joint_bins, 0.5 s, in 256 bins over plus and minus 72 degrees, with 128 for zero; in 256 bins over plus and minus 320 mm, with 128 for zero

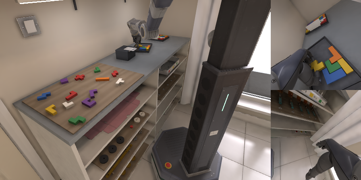R joints -24 17 143 51 25 -59 -136, 220 -331 625, -1 0 -100, 100 1 -1, 96, tips 15 -12 123, 21 106 124, 4 106 125, -13 107 122, -28 104 102. L joints 5 46 4 39 22 -55 -41, 673 201 895, -2 -1 -100, -90 43 1, 21, tips 16 -22 106, 17 -71 108, 6 -45 63, -10 -42 56, -22 -41 51. Torso joints 716. Base. Camera -620 503 1327, 81 -16 -56, -22 -98 -4

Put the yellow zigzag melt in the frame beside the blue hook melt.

128 128 128 128 128 128 128 255 128 128 128 128 128 128 128 128 128 128 128 128 128 128 128 128 127 128 126 129 130 127 17 128 128 128 128 128 128 128 128 128 128 128 128 128 128 128 128 128 128 128
